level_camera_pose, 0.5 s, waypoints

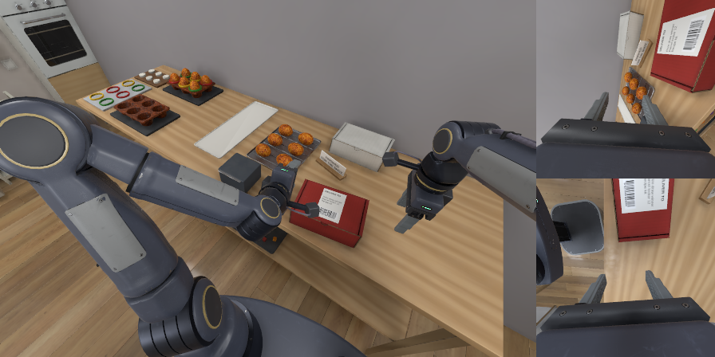R 322 459 289, -1 100 1, 42 0 91, 70. L 68 447 409, 39 38 84, -16 93 -34, 60. Base. Camera 1527, 0 75 66, 100 0 0
R581615322499600501542500591070 L517612352539538584484593466060 B500500500

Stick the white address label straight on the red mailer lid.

R582614321499600501542500591070
